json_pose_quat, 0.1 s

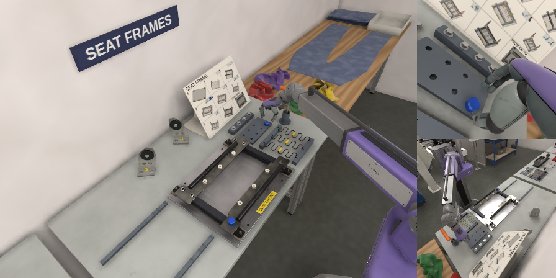R 775 -449 65, 0 0 -100, 100 -2 0, 42, tips 15 19 122, 24 76 123, 6 76 123, -9 32 79, -18 32 70. Base. Camera 271 643 999, 48 -56 -68, -79 -62 -4
{"arm": {"position": [0.775, -0.449, 0.065], "rotation": [0.002, 0.713, 0.701, 0.000], "gripper": 0.042, "thumb": [0.015, 0.019, 0.122], "index": [0.024, 0.076, 0.123], "middle": [0.006, 0.076, 0.123], "ring": [-0.009, 0.032, 0.079], "little": [-0.018, 0.032, 0.070]}, "base": [0.000, 0.000, 0.000]}

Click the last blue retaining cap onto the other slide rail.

{"arm": {"position": [0.775, -0.449, 0.054], "thumb": [0.016, 0.020, 0.122], "ring": [-0.009, 0.032, 0.078]}}
